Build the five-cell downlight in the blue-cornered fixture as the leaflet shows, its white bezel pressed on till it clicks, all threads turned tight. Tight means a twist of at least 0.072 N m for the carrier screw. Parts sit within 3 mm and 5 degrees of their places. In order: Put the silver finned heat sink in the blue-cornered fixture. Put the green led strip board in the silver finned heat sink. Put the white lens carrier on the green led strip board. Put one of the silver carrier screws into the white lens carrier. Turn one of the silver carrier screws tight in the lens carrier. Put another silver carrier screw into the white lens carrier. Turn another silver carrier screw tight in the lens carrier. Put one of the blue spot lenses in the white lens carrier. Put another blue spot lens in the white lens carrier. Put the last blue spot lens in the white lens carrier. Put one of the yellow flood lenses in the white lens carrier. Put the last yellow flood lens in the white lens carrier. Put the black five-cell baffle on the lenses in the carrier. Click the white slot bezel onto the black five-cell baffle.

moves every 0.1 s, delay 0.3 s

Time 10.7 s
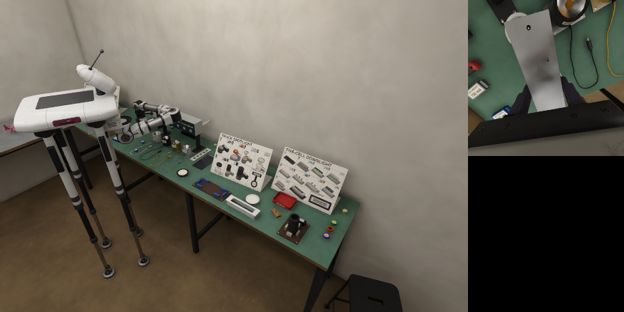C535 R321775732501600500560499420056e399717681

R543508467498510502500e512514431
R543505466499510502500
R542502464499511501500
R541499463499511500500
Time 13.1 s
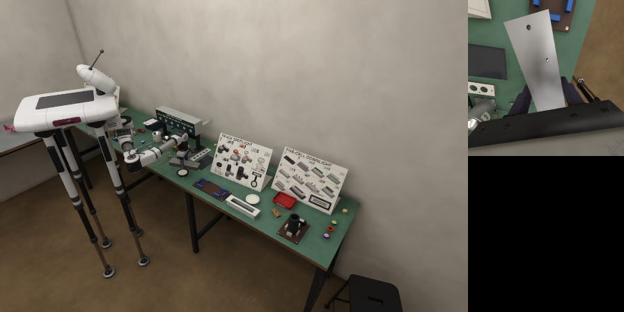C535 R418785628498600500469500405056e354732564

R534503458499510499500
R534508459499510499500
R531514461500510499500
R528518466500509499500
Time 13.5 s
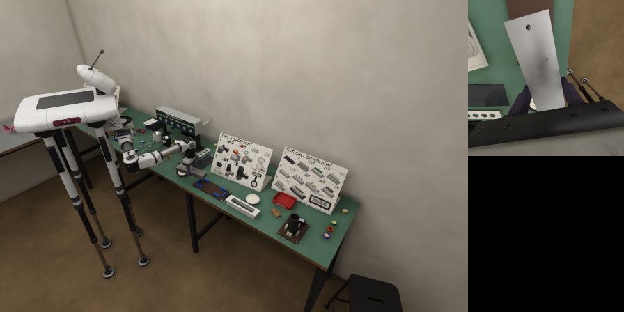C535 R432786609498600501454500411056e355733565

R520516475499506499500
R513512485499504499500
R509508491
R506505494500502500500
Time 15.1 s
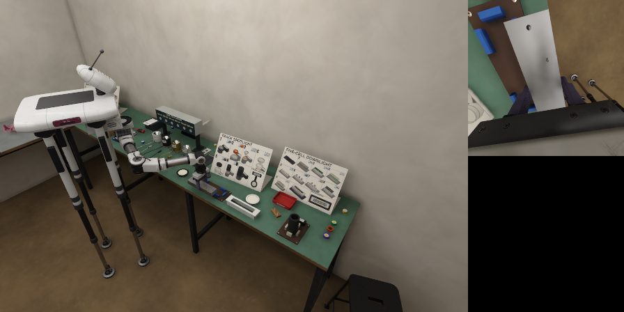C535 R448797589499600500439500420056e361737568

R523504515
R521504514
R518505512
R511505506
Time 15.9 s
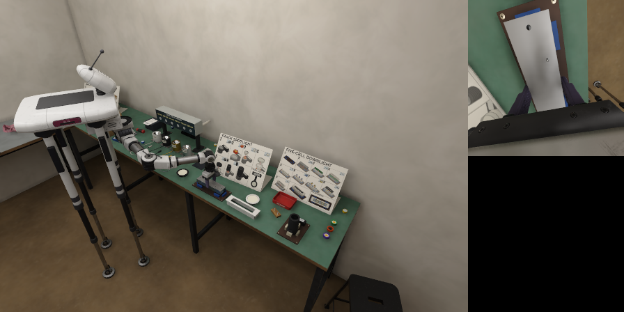C535 R463802598499600501439500420056e374739578

R500505500
R500506500
R499505500
hold
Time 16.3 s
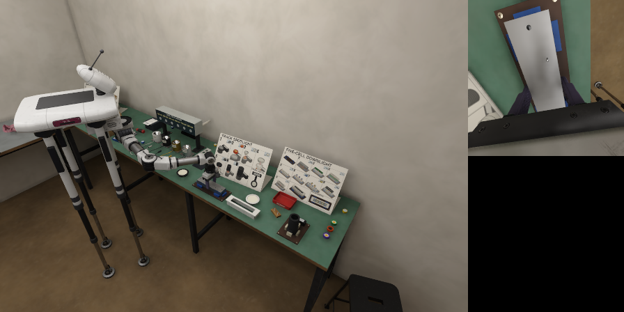C535 R463805598500600501439501420056e374741578

hold
hold
hold
R500500500500500500512
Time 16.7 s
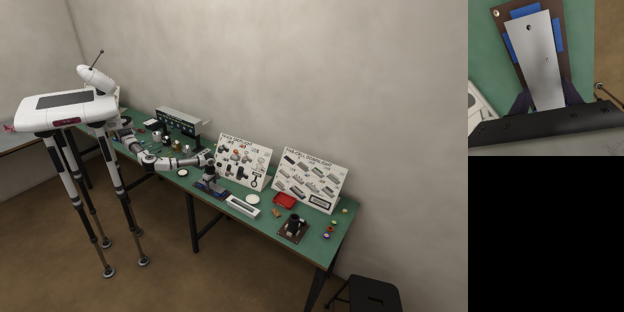C535 R463807598500600500439501420056e374741578

hold
hold
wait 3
R500499500
R500491500
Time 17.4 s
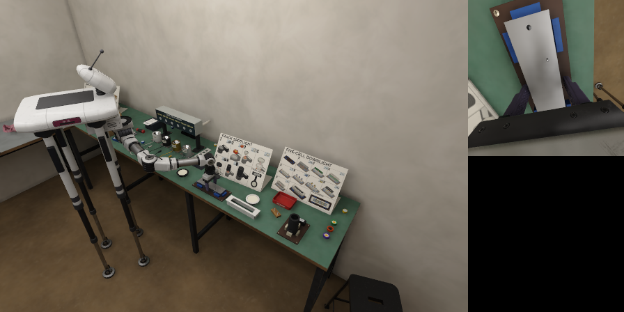C535 R463807598500600500439500420068e374741578

R500482500
R499478500
R500478501500500500492
R502474507
R503470515500499500500e505489504
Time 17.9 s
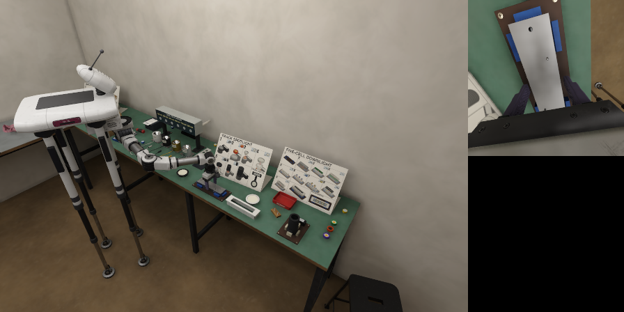C535 R463802598500600500439500420068e374738577

R504466524499499499500
R506464530498499498500
R506464532498499498500
R506464533499499498500
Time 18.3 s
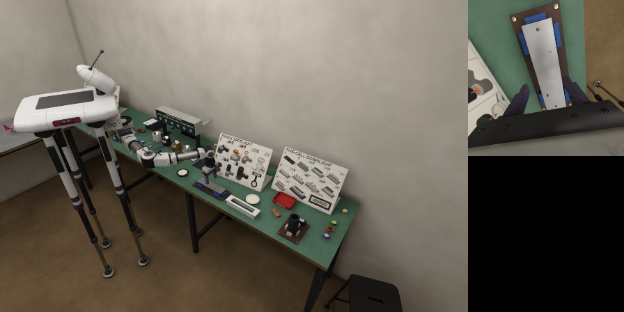C535 R463790602501600500440501420060e376733579

R505464533499499498500
R505465533499499498500
R505468530
R505474525500500499500
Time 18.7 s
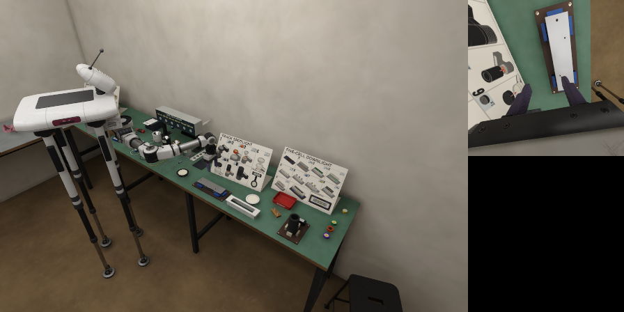C535 R466774616504600498441501419060e381724584

R503485514500500499500
hold
R500500500
hold
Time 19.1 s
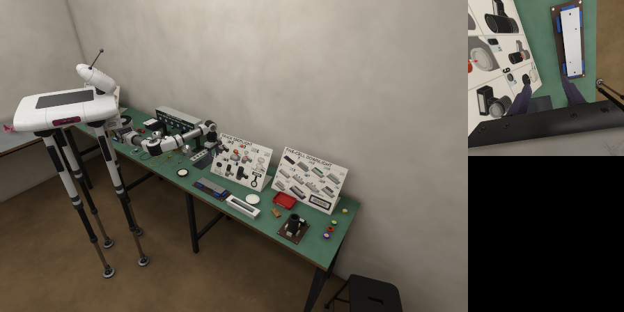C535 R468762628506600497442501419060e385718589

hold
B508496500
B522490499
R502502500 B533484499
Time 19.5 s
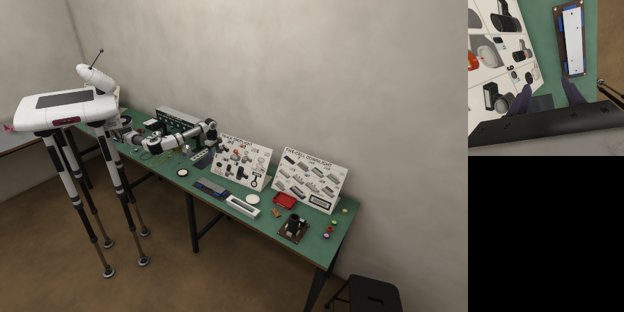C535 R468761628507600497442501419060e385718589

B535483499
B527487499
B512494499
hold
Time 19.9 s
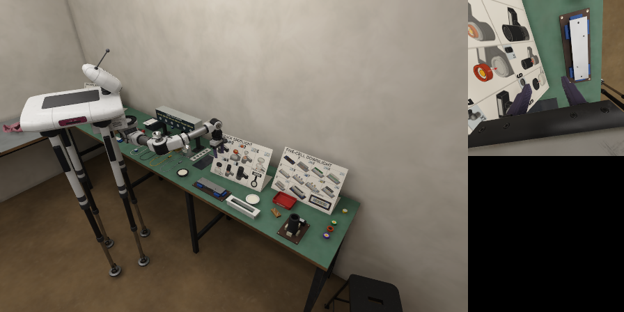C535 R481762628506600497441501419060e398718588

hold
hold
hold
hold
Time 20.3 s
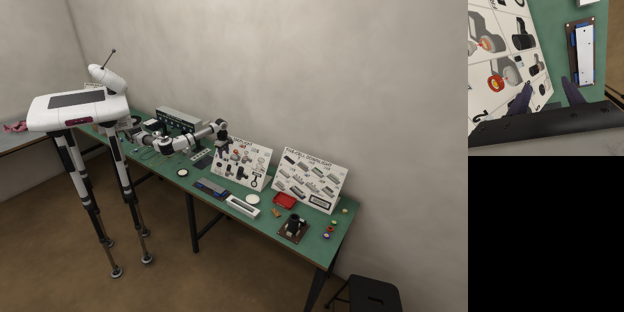C535 R484761627507600497441501419060e401718588

hold
R502484513500500499500
R505470528499500499500
R506464538499500499500
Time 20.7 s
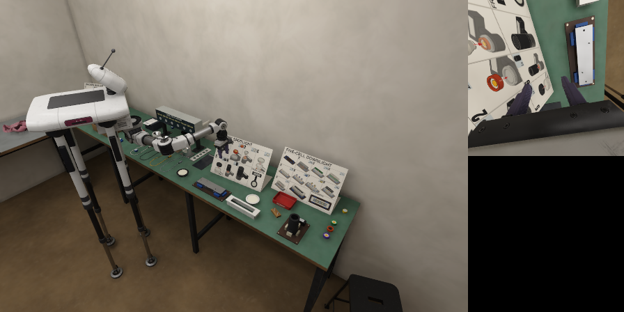C535 R484761627507600497441501419060e401718588

R507466540499500499500
R510470542499500498500
R512475544498500498500
R513480547
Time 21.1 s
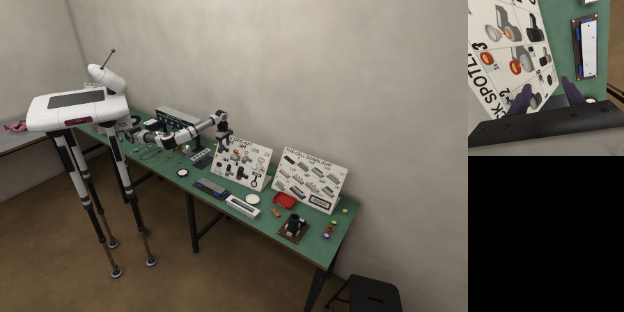C535 R487748641508600495441501419060e407710598

R514483548499501499500
R514490549499501499500
R513498550498501498500
R511511548
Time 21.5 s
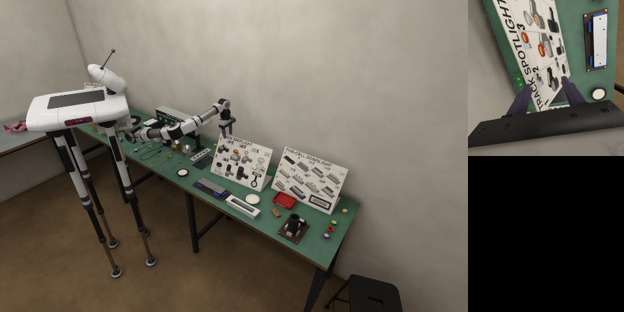C535 R492738661510599493441500419060e414704616

R508523544499500498500
R504535537499500498500
R500543529499500498500
R497548523499499498500
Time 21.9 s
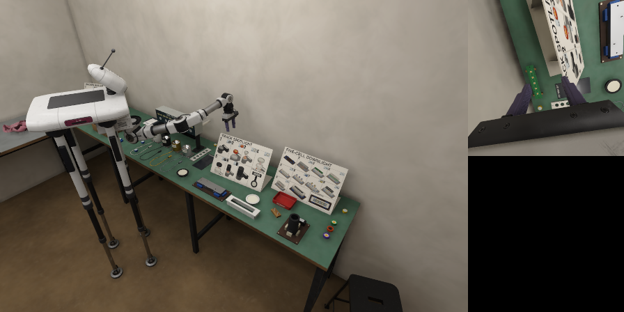C535 R497742682511599491440499420060e419706635

R496549519499499498500
R495550518
R494550518500500498500
R494548518499500498500
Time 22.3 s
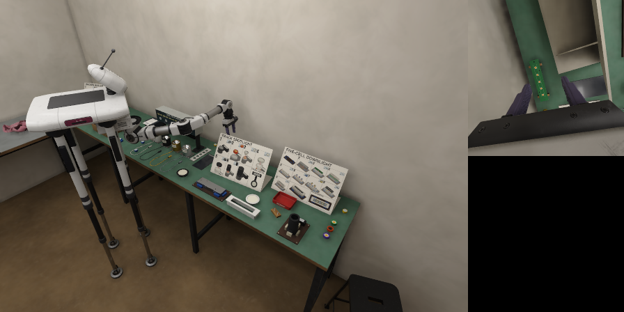C535 R496762693514598489440499420060e421715638

R495545517
R496535514500499499500
R497524509500500499500
R498515506
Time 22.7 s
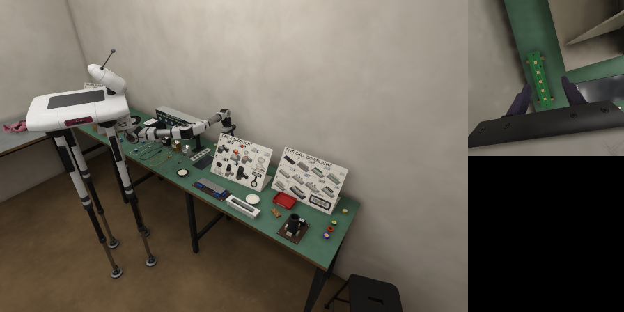C535 R493783701516598488440500420060e423725641

R499510504
R500506502
hold
hold
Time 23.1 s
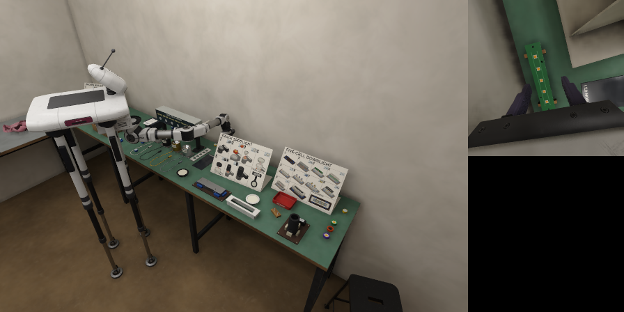C535 R492791704516598488440500420060e423729643

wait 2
R503515506500499500500
R505530511
R504534511
R502528506
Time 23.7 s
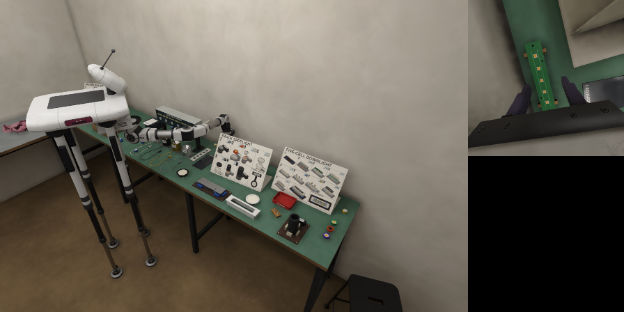C535 R493792704517598488440500420060e423730644

R500520502500500499500
R499514501
R500507501
hold
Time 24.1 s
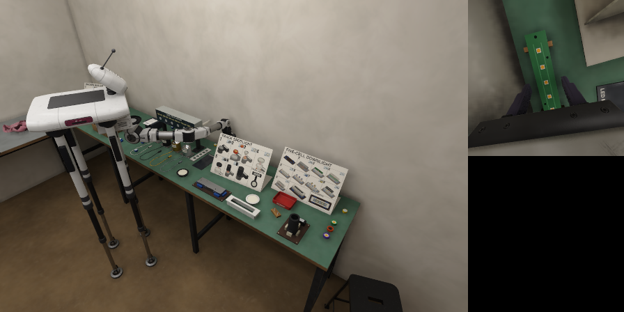C535 R494805708516598488441500419060e423736649

R500500500
R500500500500500500460
R500500500500500500460
R500500500500500500460
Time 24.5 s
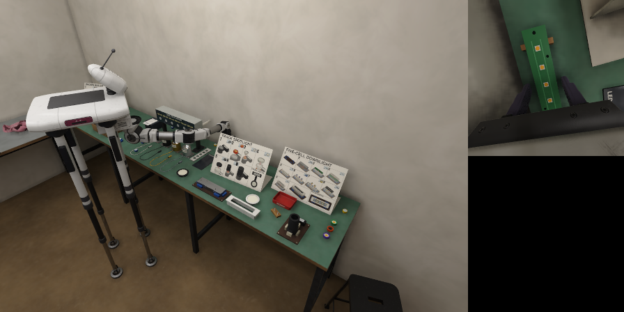C535 R494808708517598488441500419060e423737650

hold
R500500500500500500460
R500500500500500500460
R500500500500500500490
R500500500500500500490
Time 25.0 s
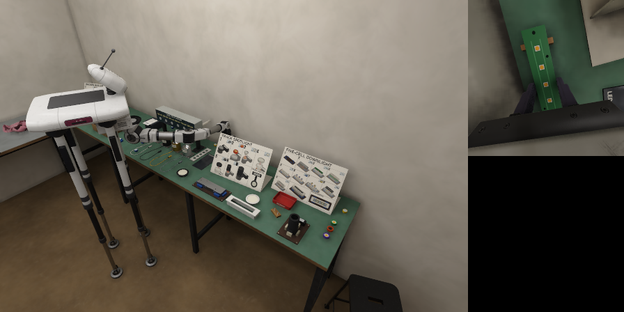C535 R494808708517598488441500419041e423737650

R500500500500500500490
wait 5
R500494500
R499487499
R498479497500499500500e501493492
R497472494500498499500
R495464489500498499500
R493459486500498499500
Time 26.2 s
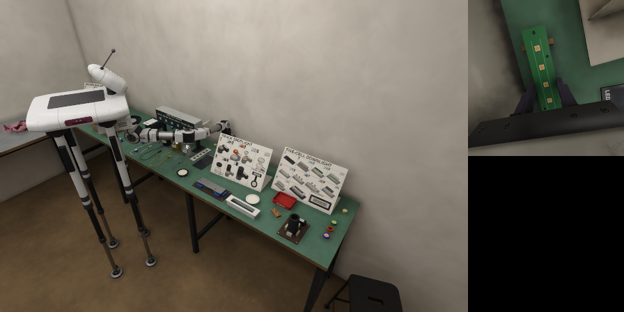C535 R494804708517598488441500419041e423735648

R492454484500497498500
R491451483500497498500
R492451483499498498500
R493452483499500499500
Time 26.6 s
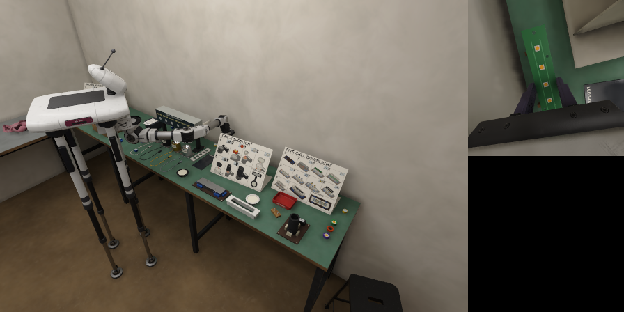C535 R491788703520597489444502417041e423726637

R496453484499502499500
R498452484499505499500
R501451484499508499500
R503450483499512499500
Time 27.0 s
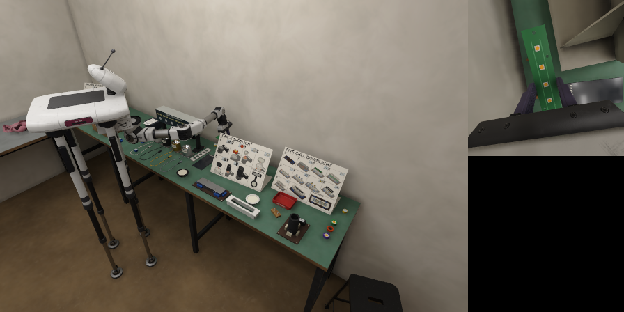C535 R488767695523597488446503416041e420714629

R503451478498519500500
R501456472498525501500
R494470462500529501500e494488491
R486484453502531501500
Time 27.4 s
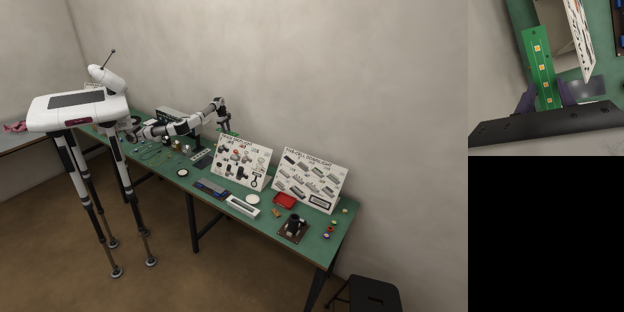C535 R489746688522596484434503425041e417703630

R481497448503531502500
R478505449504530502500
R478511451503530501500e484499457
R480514451503532501500e480495460
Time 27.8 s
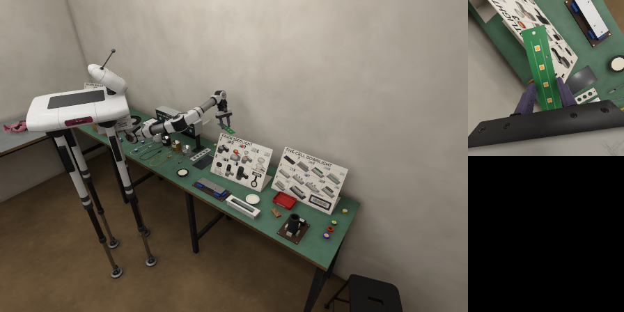C535 R485735671512597477408502460041e414700621

R482516453502533501500
R484518456502533501500
R487520459501533500500
R489522461500533500500
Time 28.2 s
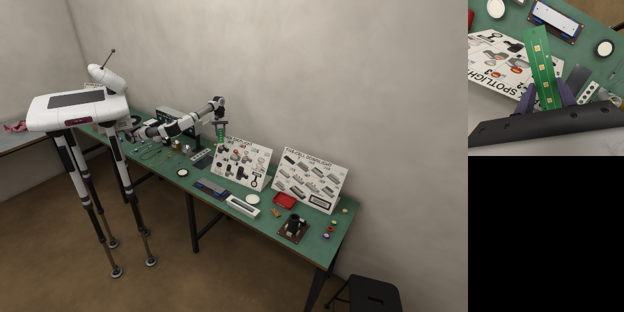C535 R476739649500598479400501506041e406699603

R489523462500533501500
R489525463500534501500
R490527463500534500500
R490528464500533500500
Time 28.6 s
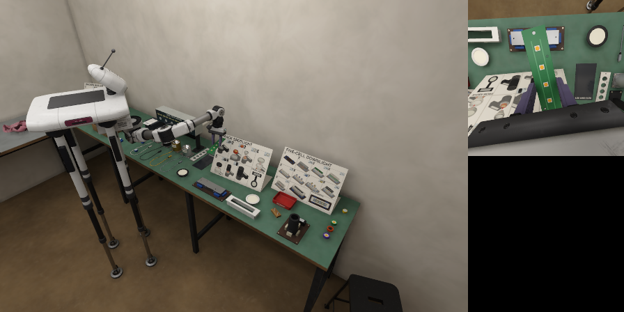C535 R470748632490598483415501553041e400703592

R490530464500533500500e483503481
R491530464500533500500e483500483
R491530464500533500500
R490532464500533500500
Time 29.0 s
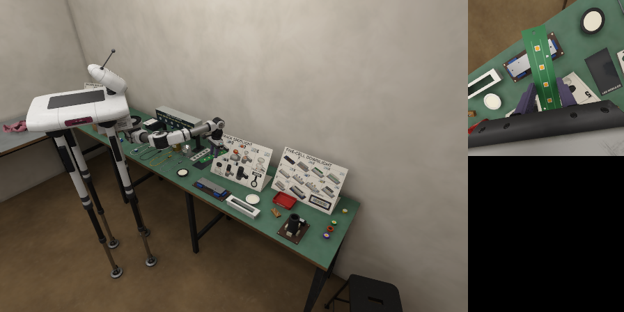C535 R466760616482598491452500588041e393707583

R490533464500533500500
R491532464500533500500
R491533464500533500500
R492532465500531500500
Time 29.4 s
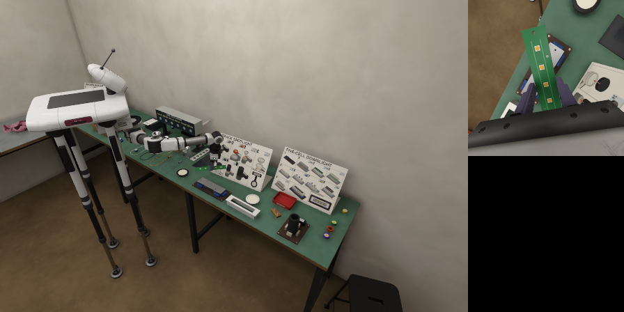C535 R462774600479598501500499600041e386712575

R494526472500525500500
R496518480500518499500
R497512487499512499500
R498508492500507500500
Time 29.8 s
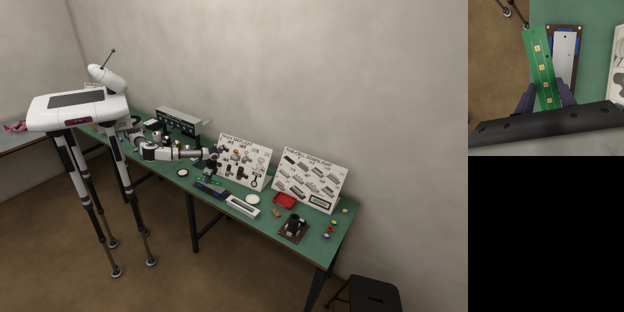C535 R458788585481598511546499589041e380719569

R499504496500504500500
hold
hold
hold
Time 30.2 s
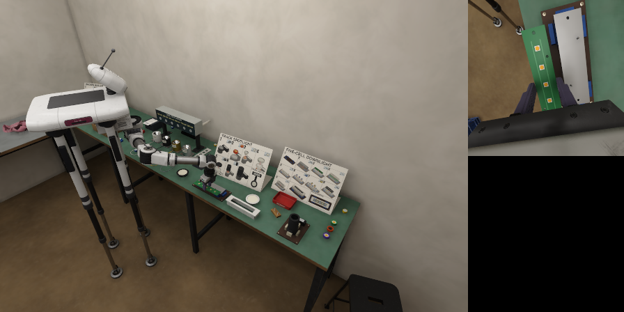C535 R457793580484598514560499580041e377721568

hold
R504503512
R507505524
R509507529
R509507528
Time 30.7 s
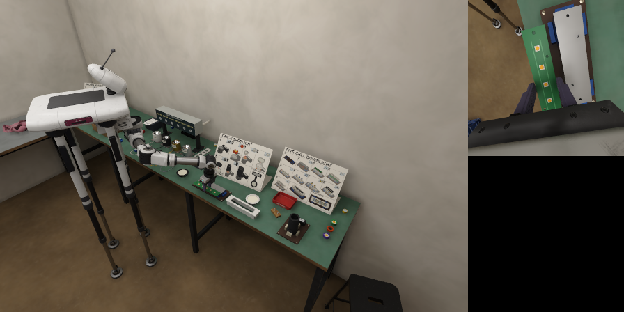C535 R457793580484598513561499579041e378721568

R508507527
R507507525501500500500
R505507516
R502508507
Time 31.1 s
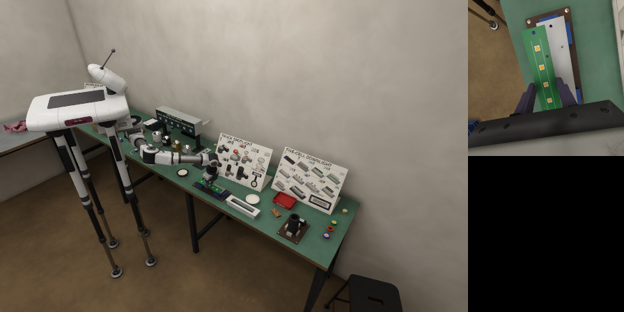C535 R461796592484598513561499580041e383723571

R500508501
R500507500
R500506500
R500506500
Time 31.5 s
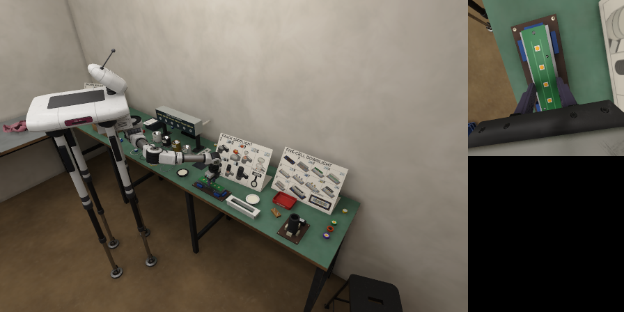C535 R463799598483598514561499580041e385725572

R500504500
hold
hold
R500502500500500500513
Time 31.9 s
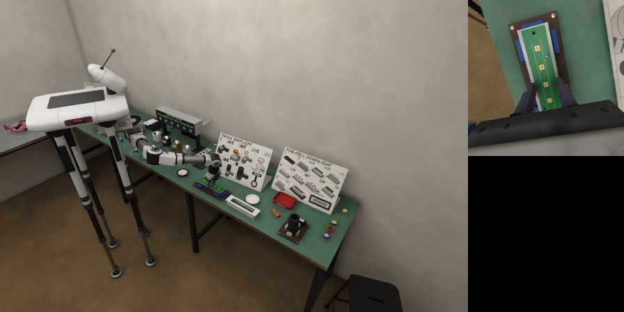C535 R463801598484598514561499580041e385726572

hold
hold
hold
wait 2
R499497499
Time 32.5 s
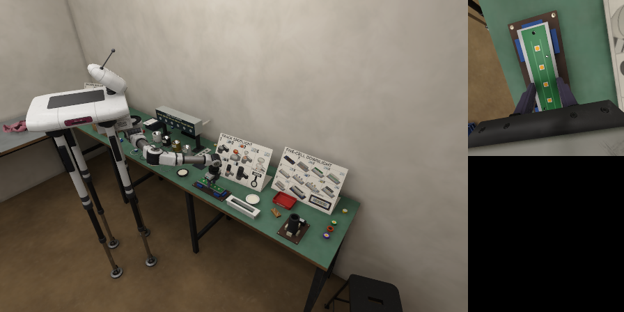C535 R463801599484598514561499580053e386726573

R499486499
R498477508499496499500
R494474522498490497500
R489479536497484496500
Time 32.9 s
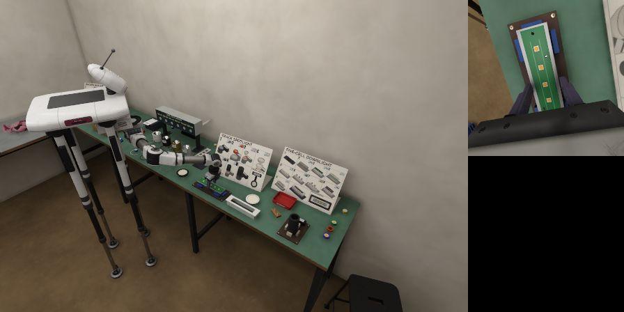C535 R463800598483598514561499580054e385724572

R487485545497479495500
R485493550497476494500
R483500552498476494500
R483503552499476494500
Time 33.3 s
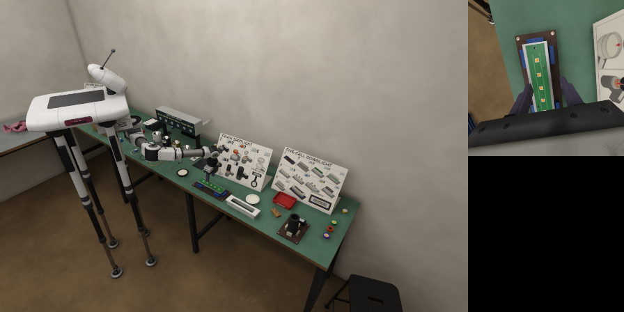C535 R459791609486599508545499589054e384717573

R484503552499476494500e509500507
R483503553500476494500
R483503553501476494500
R483502553501476494500
